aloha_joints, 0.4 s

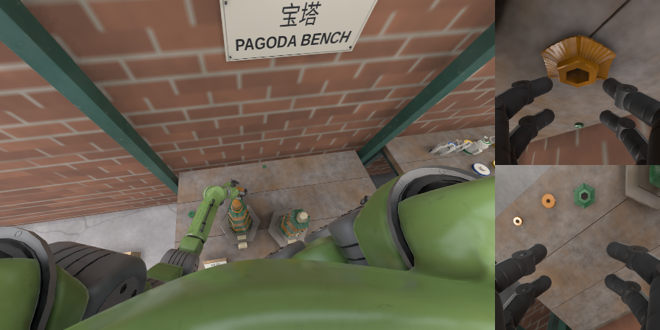R joints 74 -44 85 72 119 149 -9, 167 -503 318, 0 0 -100, 58 81 0, 57, tips 18 -37 146, 18 36 147, -18 36 146, -18 -36 147. L joints -19 -14 21 65 41 -52 -125, 442 -15 46, 34 -46 -82, 80 60 -1, 47, tips 19 32 147, 18 -32 147, -18 -32 147, -18 32 147. Torso joints 822. Base. Camera 96 -10 951, 48 -7 -87, -15 -99 0
[-0.334, -0.252, 0.370, 1.127, 0.722, -0.905, -2.187, 0.38, 0.019, 0.032, 0.147, 0.018, -0.032, 0.147, -0.018, -0.032, 0.147, -0.018, 0.032, 0.147, 1.296, -0.760, 1.481, 1.250, 2.084, 2.595, -0.160, 0.45, 0.018, -0.037, 0.146, 0.018, 0.036, 0.147, -0.018, 0.036, 0.146, -0.018, -0.036, 0.147, 0.822, 0.000, 0.000, 0.000]

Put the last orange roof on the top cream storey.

[-0.338, -0.203, 0.328, 1.068, 0.729, -0.849, -2.232, 0.20, 0.019, 0.025, 0.147, 0.018, -0.025, 0.147, -0.018, -0.024, 0.147, -0.018, 0.024, 0.147, 1.293, -0.758, 1.481, 1.248, 2.082, 2.595, -0.158, 0.45, 0.018, -0.037, 0.146, 0.018, 0.036, 0.147, -0.018, 0.037, 0.147, -0.018, -0.037, 0.147, 0.822, 0.000, 0.000, 0.000]
